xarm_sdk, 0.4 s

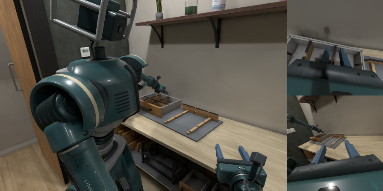R 473 1 1048, -11 99 1, 99 11 0, 60. L 92 830 949, 42 67 -61, 85 -53 1, 28. Base. Camera 362 -504 1411, -31 89 -34, 95 32 -5
right.set_servo_cartesian([473.4, 1.1, 1048.4, 19.0, -89.5, -102.5])
right.set_gripper_position(467)
left.set_servo_cartesian([92.1, 829.7, 948.9, 179.5, -52.3, 58.6])
left.set_gripper_position(219)
base.move(0.0, 0.0, 0.0)

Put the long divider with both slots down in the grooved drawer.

right.set_servo_cartesian([473.4, 0.7, 1048.5, 18.5, -89.4, -102.0])
left.set_servo_cartesian([91.7, 829.4, 949.0, 179.5, -52.3, 58.5])
base.move(8.3, 15.6, 0.0)
